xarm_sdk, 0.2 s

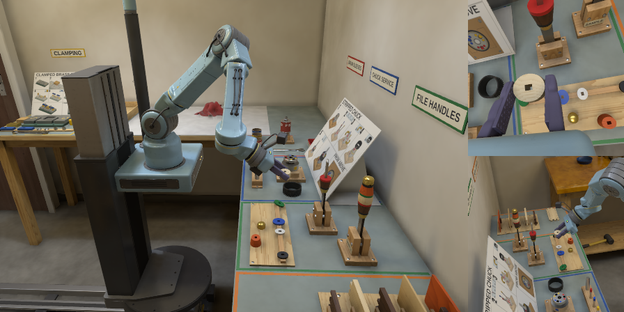R 508 -330 167, 79 -2 -61, -2 -100 0, 38. Base. Camera 419 -1148 592, -6 91 -41, 100 6 -2
arm.set_servo_cartesian([507.8, -329.8, 166.6, -179.8, -52.3, -1.4])
arm.set_gripper_position(450)
base.move(0.0, 0.0, 0.0)

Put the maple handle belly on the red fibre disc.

arm.set_servo_cartesian([536.8, -346.4, 204.6, -180.1, -52.5, -0.8])
arm.set_gripper_position(381)
base.move(0.1, 0.0, 0.0)
